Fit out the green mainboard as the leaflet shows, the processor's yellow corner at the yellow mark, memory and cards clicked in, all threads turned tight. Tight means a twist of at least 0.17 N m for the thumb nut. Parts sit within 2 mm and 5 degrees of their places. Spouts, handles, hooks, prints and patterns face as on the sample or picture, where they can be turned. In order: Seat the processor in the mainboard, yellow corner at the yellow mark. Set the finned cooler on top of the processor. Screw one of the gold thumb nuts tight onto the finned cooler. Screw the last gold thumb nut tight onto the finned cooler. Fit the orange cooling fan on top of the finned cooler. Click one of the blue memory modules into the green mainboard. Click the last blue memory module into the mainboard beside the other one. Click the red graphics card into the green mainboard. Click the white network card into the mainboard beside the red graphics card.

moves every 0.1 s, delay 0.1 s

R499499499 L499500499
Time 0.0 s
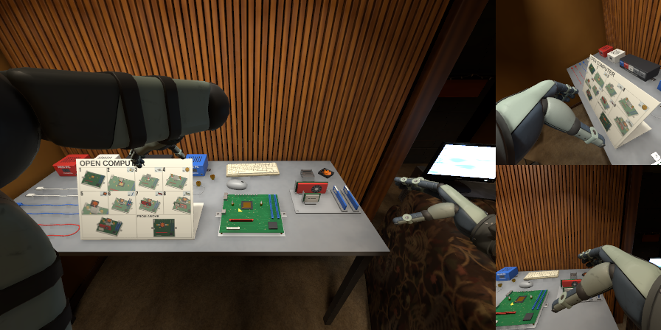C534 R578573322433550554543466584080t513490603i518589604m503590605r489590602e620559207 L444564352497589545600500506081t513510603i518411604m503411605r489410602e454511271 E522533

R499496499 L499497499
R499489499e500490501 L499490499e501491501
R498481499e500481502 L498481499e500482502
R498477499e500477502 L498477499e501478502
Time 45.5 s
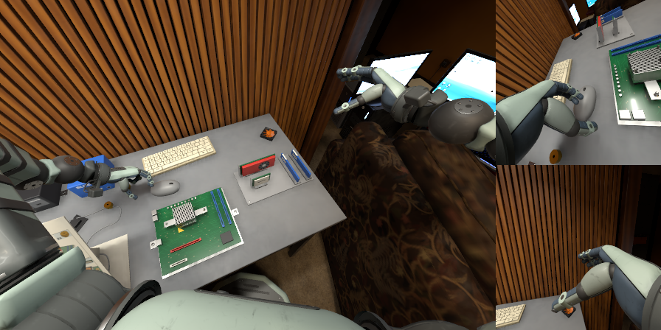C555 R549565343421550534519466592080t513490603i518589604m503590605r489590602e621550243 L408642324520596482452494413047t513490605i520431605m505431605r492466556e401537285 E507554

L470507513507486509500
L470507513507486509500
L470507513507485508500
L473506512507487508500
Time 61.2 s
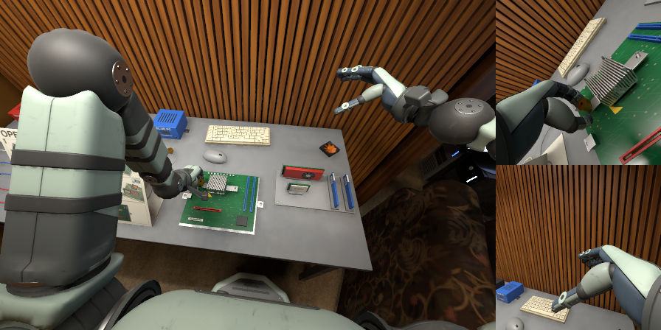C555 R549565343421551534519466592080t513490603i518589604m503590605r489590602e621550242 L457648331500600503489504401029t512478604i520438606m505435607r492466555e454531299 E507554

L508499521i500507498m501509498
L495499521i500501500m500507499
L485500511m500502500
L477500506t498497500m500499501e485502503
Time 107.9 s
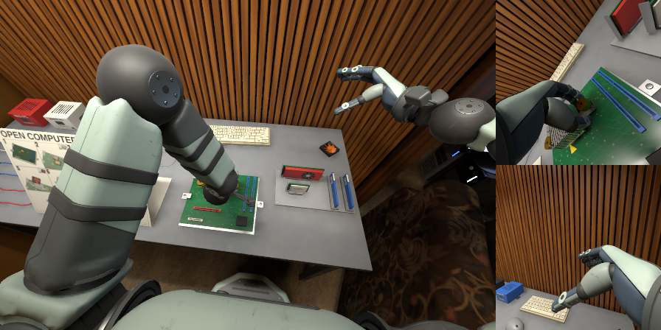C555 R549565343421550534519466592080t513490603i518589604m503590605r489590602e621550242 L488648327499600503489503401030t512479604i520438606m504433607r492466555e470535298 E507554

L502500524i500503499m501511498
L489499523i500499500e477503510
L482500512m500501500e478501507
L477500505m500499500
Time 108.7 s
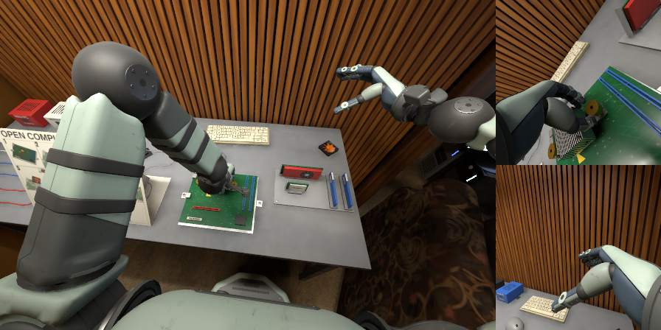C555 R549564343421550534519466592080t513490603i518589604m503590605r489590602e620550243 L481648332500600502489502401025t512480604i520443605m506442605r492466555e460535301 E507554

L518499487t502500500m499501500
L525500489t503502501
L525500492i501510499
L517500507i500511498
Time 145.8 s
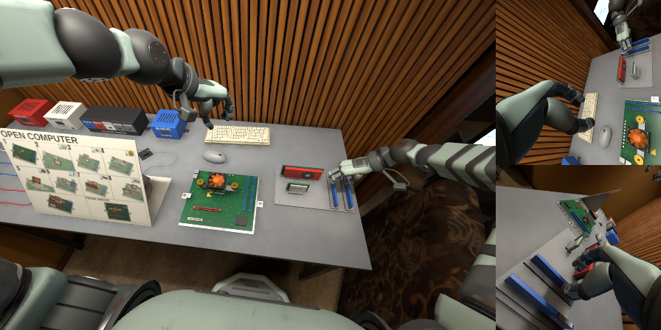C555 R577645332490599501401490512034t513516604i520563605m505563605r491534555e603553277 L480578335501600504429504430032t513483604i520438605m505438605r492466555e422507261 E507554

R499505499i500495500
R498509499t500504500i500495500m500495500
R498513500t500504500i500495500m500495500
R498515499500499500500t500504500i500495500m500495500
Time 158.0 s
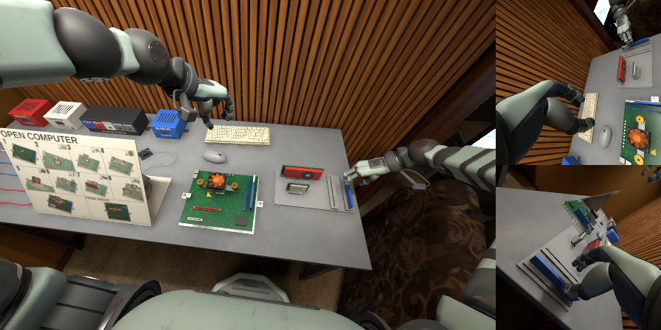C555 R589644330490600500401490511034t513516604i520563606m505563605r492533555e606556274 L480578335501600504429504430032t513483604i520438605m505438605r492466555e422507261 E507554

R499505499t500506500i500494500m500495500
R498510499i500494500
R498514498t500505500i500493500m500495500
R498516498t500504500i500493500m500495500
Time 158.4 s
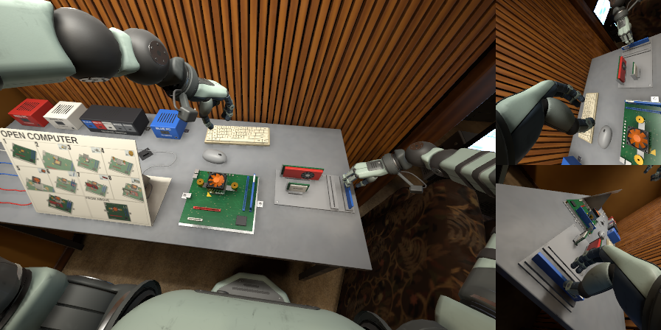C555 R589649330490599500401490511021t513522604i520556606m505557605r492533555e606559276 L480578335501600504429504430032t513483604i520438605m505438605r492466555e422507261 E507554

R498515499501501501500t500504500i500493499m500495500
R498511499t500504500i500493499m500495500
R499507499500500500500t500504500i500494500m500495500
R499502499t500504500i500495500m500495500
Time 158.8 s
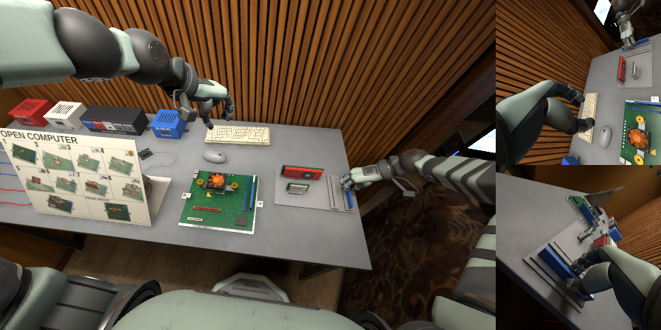C555 R588654330489599501401489511009t513527605i520547605m505551605r492533555e606563277 L480578335501600504429504430032t513483604i520438605m505438605r492466555e421507261 E507554

Rt500505500i500495500m500495500
Rt500503500i500498500m500495500
R499499499t500499500i499499500m500495500
Rt500503499i499497499m500499500
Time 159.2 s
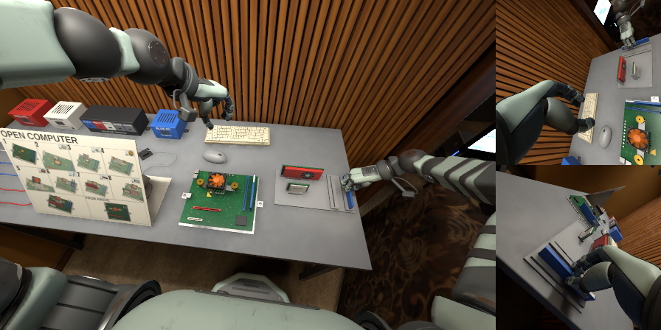C555 R588654330489599501401489511004t513528605i521545606m505545606r492533555e606563277 L480578335501600504429504430032t513483604i520438605m505438605r492466555e422507261 E507554

Rt502523491i497488495m499492495r500501499
Rt506540477i494479490m499484489r500500498
Rt509547463i492474483m498478483r500500497
Rt508545464
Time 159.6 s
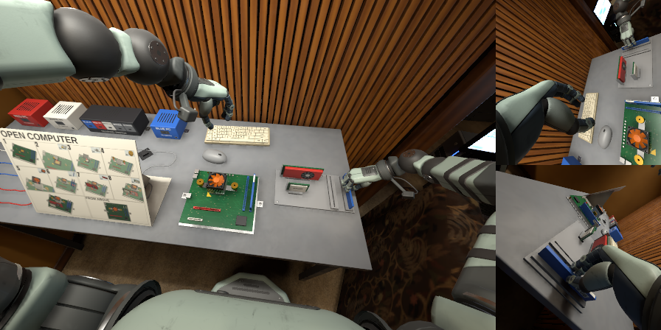C555 R588654330489599500401489511000t513532604i521544606m505544605r492534553e606563277 L480578335501600504429504430032t513483604i520438605m505438605r492466555e421507261 E507554

R499496499t508545464i491473483r500500498
R498493498m498478484r500500498
R495489495i491472483r500500498
R491485492
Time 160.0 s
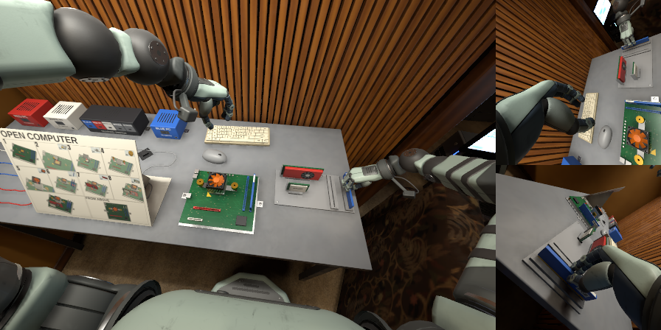C555 R587652329489599501401489511000t513532604i521544606m505545605r492534551e606560276 L480578335501600504429504430032t513483604i520438605m505438605r492466555e421507261 E507554

R483482485t509544465m498477483r500501498
R474479479e500471488
R467478473
R462479469r500501498
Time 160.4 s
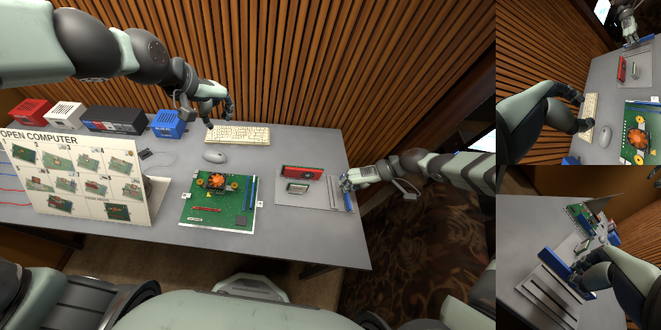C555 R577643321489599501401489511000t513532604i521544606m505545605r492535549e606548271 L480578335501600504429504430032t513483604i520438605m505438605r492466555e421507261 E507554

R460479469
R459481471
R456484477
R454487484
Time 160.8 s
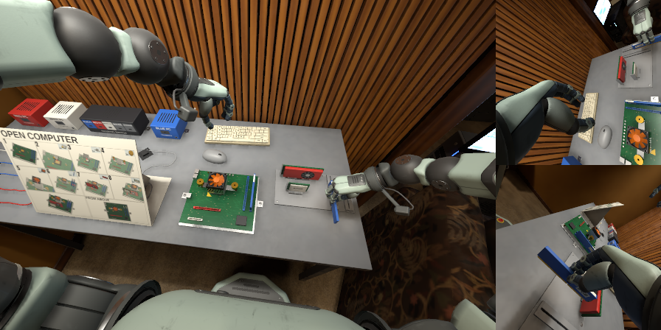C555 R559635310489599501401489511000t513532604i521544606m505545605r491535547e603536266 L480578335501600504429504430032t513483604i520438605m505438605r492466555e422507261 E507554

R451490493
R448493500e484497517
R446496503
R446496505
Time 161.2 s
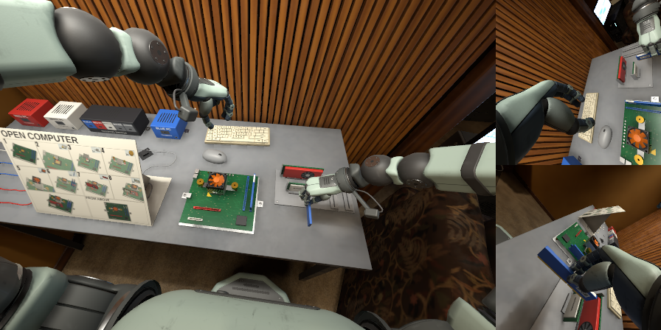C555 R537632308490599500401490511000t513532604i521544606m505545605r491535547e595533272 L481578335501600504429504430032t513483604i520438605m505438605r492466555e422507261 E507554

R446496506
R446496506
R447497506
R449498507
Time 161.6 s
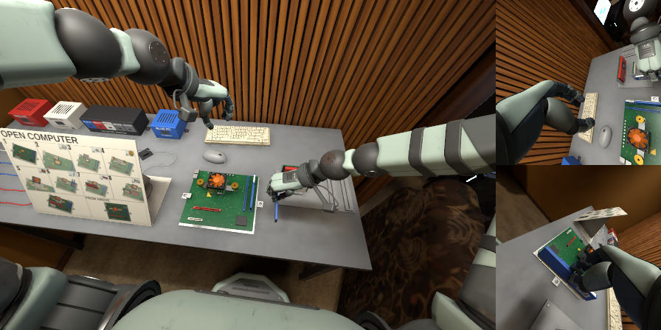C555 R514631311490599500401490511000t513532604i521544606m505545605r491535547e581533282 L481578335501600504429504430032t513483604i520438605m505438605r492466555e422507261 E507554

R456503512
R466510518
R478519524
R488525527
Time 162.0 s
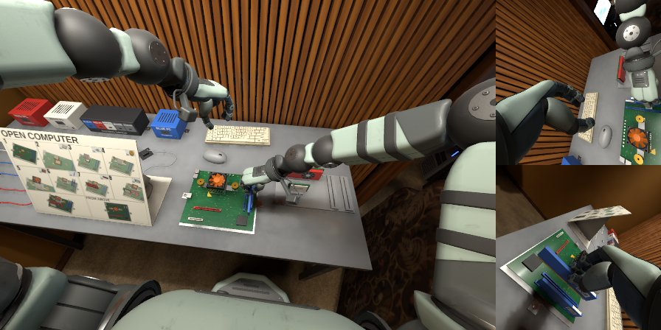C555 R498636319490599500401490511000t513532604i521544606m505545605r491535547e568539291 L481578335501600504429504430032t513483604i520438605m505438605r492466555e422507261 E507554

R494525524
R498522517
R500516509
R501509503
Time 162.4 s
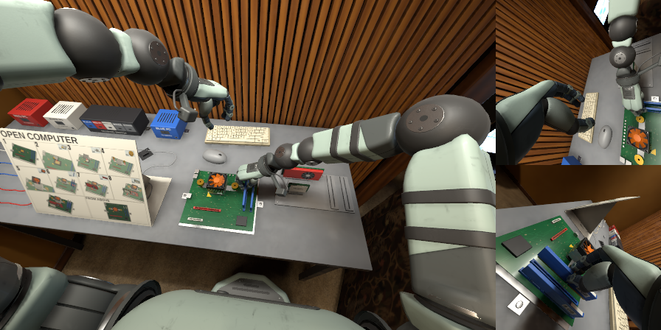C555 R496646327490599500401490511000t513532604i521544606m505545605r491535547e564549296 L481578335501600504429504430032t513483604i520438605m505438605r492466555e422507261 E507554

hold
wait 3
Rt508544466i491472482r500501500
R502500499
hold
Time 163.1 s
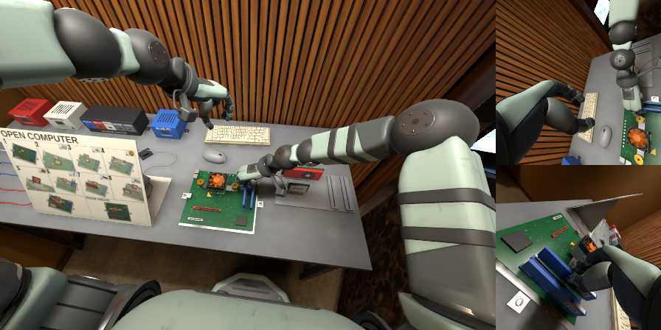C555 R496647328490599500401490511000t513532604i521544606m505545605r491536547e564550296 L481578335501600504429504430032t513483604i520438605m505438605r492466555e422507261 E507554

hold
R501499499
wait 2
R501500499499501501500
R501502499498501502500
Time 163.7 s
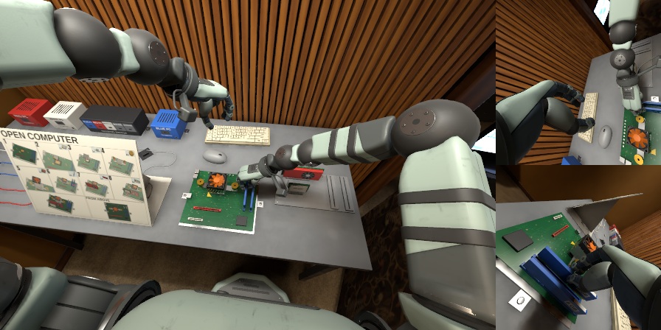C555 R497647328489599500401489511000t513532604i520544606m505545605r491536547e564551297 L481578335501600504429504430032t513483604i520438605m505438605r492466555e422507261 E507554

R501504499498501502500
R501504499498501501500
R501504498
hold
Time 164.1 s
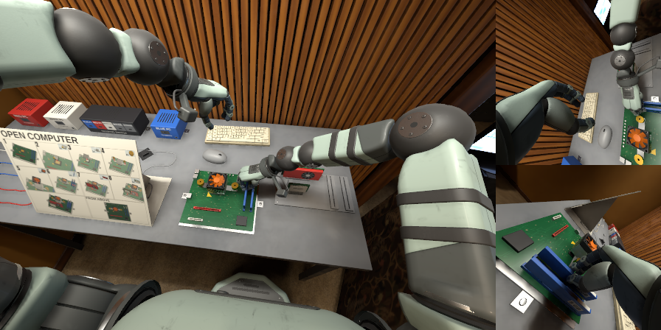C555 R497649328487599497402488513000t513532604i520544606m505545605r491536547e565553297 L481578335501600504429504430032t513483604i520438605m505438605r492466555e422507261 E507554

R501501499
hold
hold
R502504498
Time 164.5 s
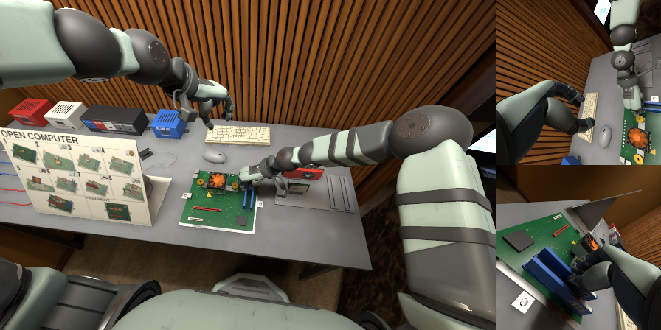C555 R497649328487599497402488513000t513532604i520544606m505545605r491536547e565553297 L481578335501600504429504430032t513483604i520438605m505438605r492466555e422507261 E507554

R502507498
R502510498499500499500
R503513497
R503515497499500498500
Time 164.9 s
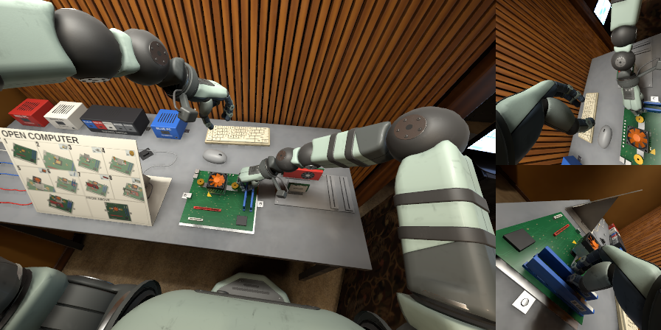C555 R497650328487599497402487513000t513532604i520544606m505544604r491536547e565554298 L481578335501600504429504430032t513483604i520438605m505438605r492466555e422507262 E507554

R503517497t509545464i491473483m498478484
hold
R504513497
hold
hold
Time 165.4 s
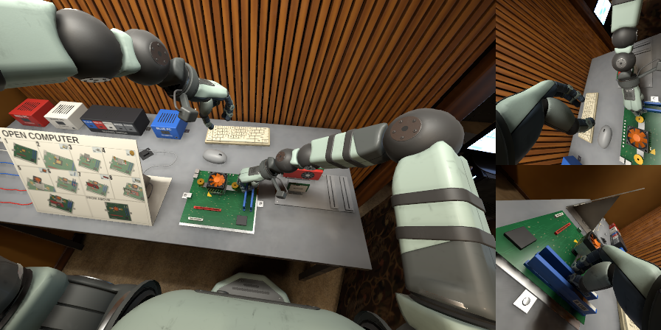C555 R497651329487599498402488513000t513533604i521544606m505545604r491536547e564555299 L481578335501600504429504430032t513483604i520438605m505438605r492466555e422507262 E507554

R502504498499500499500
R501497499500500500500
R500497499
R500497499
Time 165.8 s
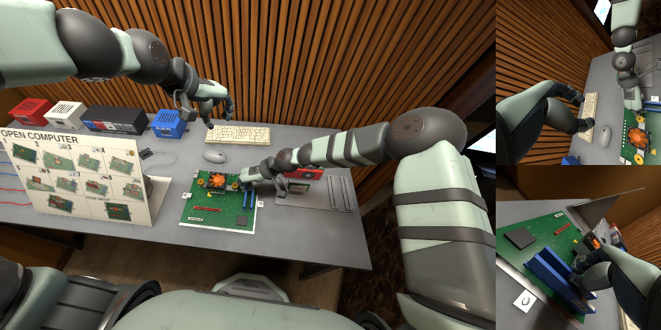C555 R497651327488599497402488513000t513532604i521544606m505545604r491536547e565554297 L481578335501600504429504430032t513483604i520438605m505438605r492466555e422507261 E507554

hold
hold
R500498499t506537476i493479489m498482489
R501499499t501514495i498492497m499493497
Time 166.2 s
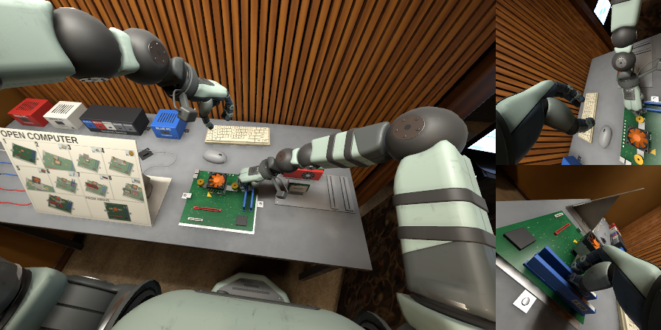C555 R497651328487599497402488513000t513532604i521544606m505545605r491536547e564554297 L481578335501600504429504430032t513483604i520438605m505438605r492466555e422507261 E507554

Rt500499500i500501500m499500500
R501498499m500501500
R501493499t500500499
R501488499t500500499i499500499m501500499
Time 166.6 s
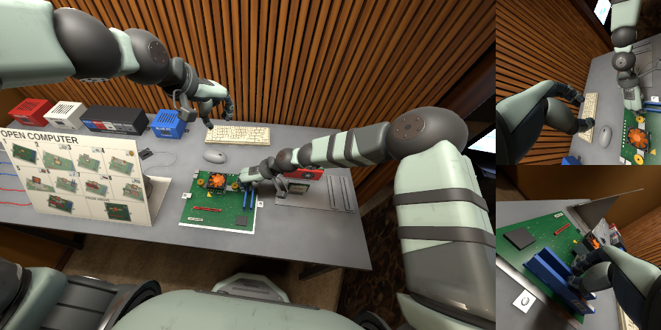C555 R497650328487599497402488513005t513530604i521547606m505547605r491536547e565553297 L481578335501600504429504430032t513483604i520438605m505438605r492466555e422507261 E507554

R501486498t500498499i499502499m500502499
R501487498t500496500i499507499m500505499r500499502
R501492499t500497501i500506500m500504500r500499504e504497498
Rt500499501m500502501r500499504e503501500
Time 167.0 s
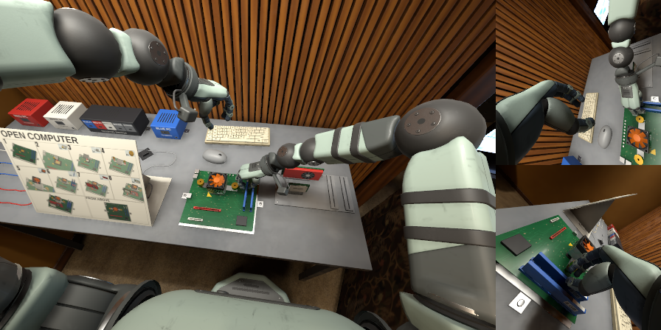C555 R497644328487599498402488513011t513527604i520551605m505551604r492535549e566550296 L481578335501600504429504430032t513483604i520438605m505438605r492466555e422507261 E507554

Rm500501501r500499505
Rr500499504
Ri500499500r500499503
hold
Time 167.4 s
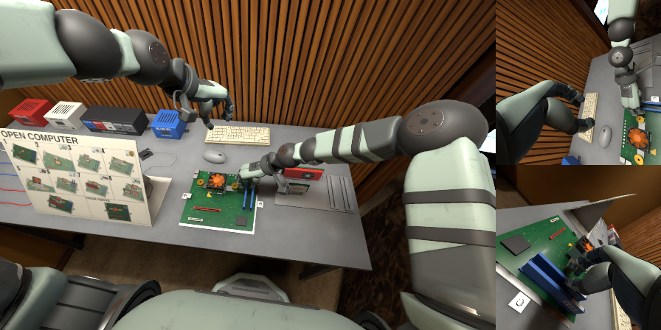C555 R497645328487599497402488513012t513527604i520552605m505551605r492534554e566550296 L481578335501600504429504430032t513483604i520438605m505438605r492466555e422507261 E507554

R501499499500502500500t500497500i500503500m500504500r500500501
R503498500500503500500t500493500i500507500m500507500r500500501
R506497501500506500500t500490500i500510500m500510500
R510497502500510499500t500489500i500511500m500511500
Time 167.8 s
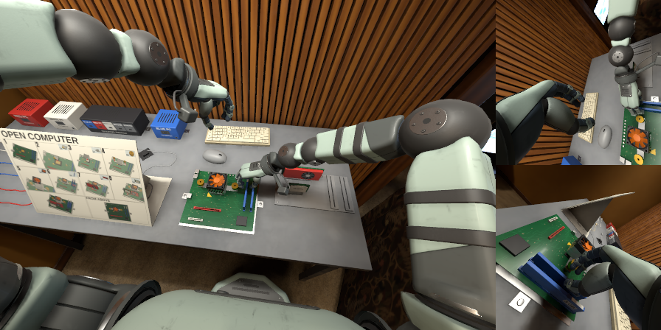C555 R498644328487599498402488518024t513521604i520558605m505558605r492534555e567549295 L481578335501600504429504430032t513483604i520438605m505438605r492466555e422507261 E507554

R514495503500514499500t500491500i500509500m500509500
R516494504500517499500m500505500
R517494505500518499500
R517494505500518499500
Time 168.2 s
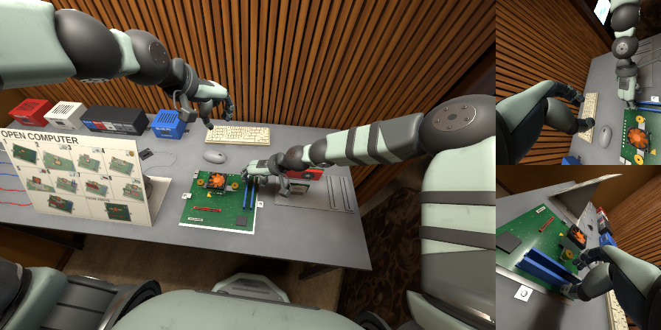C555 R505642331489599501409490541041t513512604i520566605m505567605r492534556e572545293 L481578335501600504429504430032t513483604i520438605m505438605r492466555e422507261 E507554

R518494505500518499500
R518494505500518500500
R517494505500518500500
R517494505500519499500
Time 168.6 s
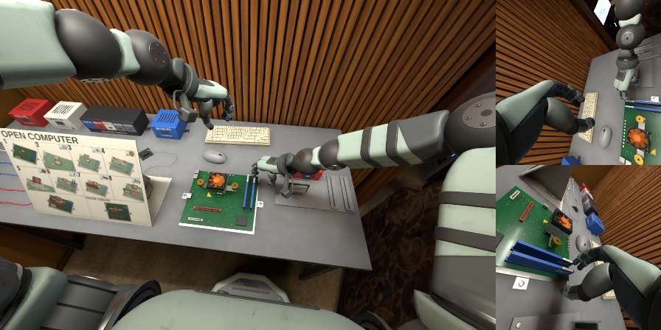C555 R512640333490599503424490565042t513512604i520567605m505567605r492534556e575542290 L481578335501600504429504430032t513483604i520438605m505438605r492466555e422507261 E507554

R517494505500519499500
R517493505500518499500e504494495
R517494505500518499500
R517494505500518499500
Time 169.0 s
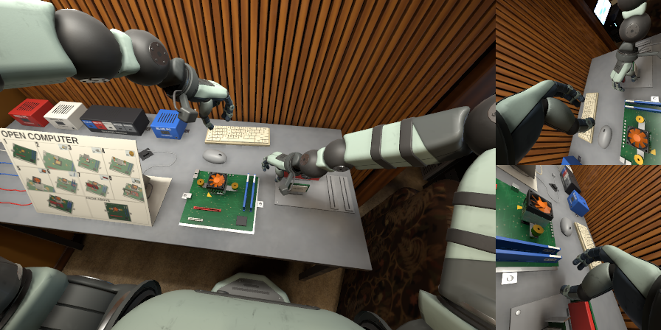C555 R520638336493600505445492583042t513512604i520567605m505567605r492534556e577538287 L481578335501600504429504430032t513483604i520438605m505438605r492466555e422507261 E507554

R517494506500518499500
R518495506499518499500
R520496506499518499500
R523498508500518499500
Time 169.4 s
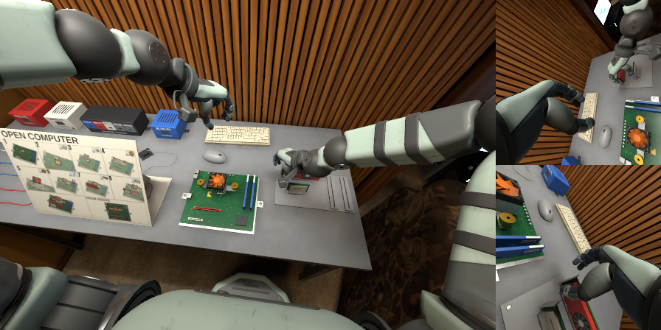C555 R529636339496600506470493595042t513512604i520567605m505567605r492534556e575535286 L481578335501600504429504430032t513483604i520438605m505438605r492466555e422507261 E507554

R526500509500518499500
R530502510500519499500
R529503510500518499500
R526503508500515499500
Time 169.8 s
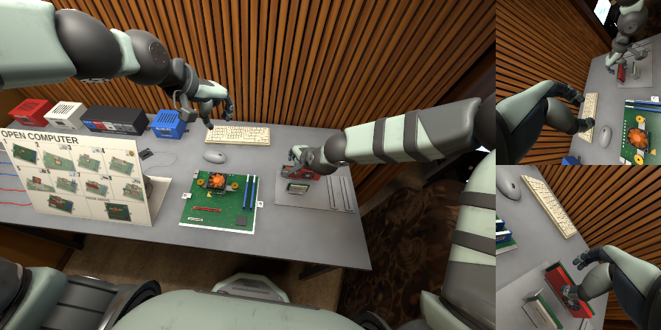C555 R541637344499600506498494600042t513512604i520567605m505567605r492534556e574535286 L481578335501600504429504430032t513483604i520438605m505438605r492466555e422507261 E507554

R520502506500511499500
R513501504500507500500
R507500501500504500500
hold
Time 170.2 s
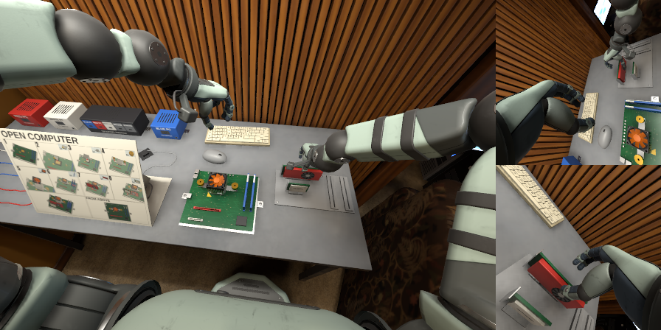C555 R547637346500600506510494599042t513512604i520567605m505567605r492534556e575536287 L481578335501600504429504430032t513483604i520438605m505438605r492466555e422507261 E507554

hold
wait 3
R499500499
hold
hold
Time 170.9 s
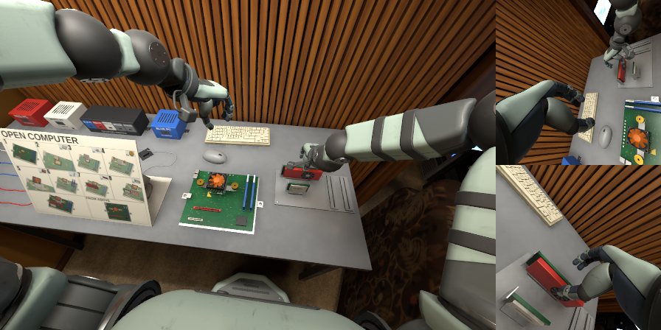C555 R547638346500600506510494599042t513512604i520567605m505567605r492534556e574536287 L481578335501600504429504430032t513483604i520438605m505438605r492466555e422507261 E507554

hold
R500502499t500504500i499496500m500496500
R500505499t500506500i499495500m500495500
R500510500500501500500i500495500m500495500
R500514500t500504500i500495500m500495500
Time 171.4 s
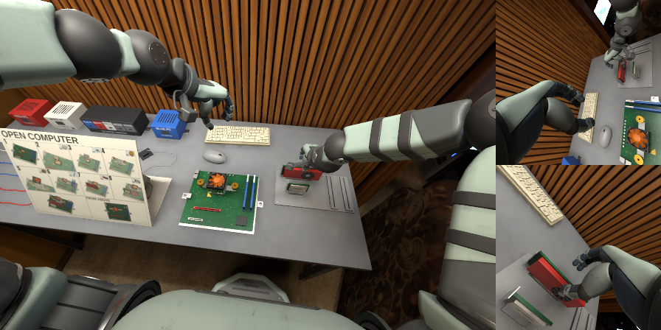C555 R547639347500600506510494599034t513516605i520563605m505563605r492534556e574538288 L481578335501600504429504430032t513483604i520438605m505438605r492466555e422507261 E507554

R500516499t500504500i500495500m500495500
R500515499t500504500i500494500m500495500
R500511499t500504500i500494500m500495500
R500507499500501500500t500504500i500494500m500495500
